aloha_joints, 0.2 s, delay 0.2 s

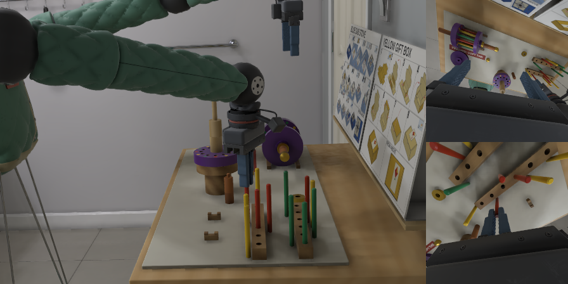R joints 110 62 -120 106 -84 75 -108, 743 -415 110, 0 0 -100, -51 -86 0, 8. L joints 105 10 -91 68 -78 96 -121, 895 -109 352, 0 0 -100, 0 -100 0, 110. Torso joints 618. Camera 646 -1591 509, 2 97 -26, 100 -4 -5
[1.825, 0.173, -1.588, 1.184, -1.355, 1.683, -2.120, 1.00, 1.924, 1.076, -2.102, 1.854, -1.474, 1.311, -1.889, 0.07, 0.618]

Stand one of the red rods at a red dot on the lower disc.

[1.825, 0.174, -1.588, 1.185, -1.355, 1.684, -2.120, 1.00, 1.970, 1.077, -2.112, 1.861, -1.448, 1.335, -1.891, 0.00, 0.618]
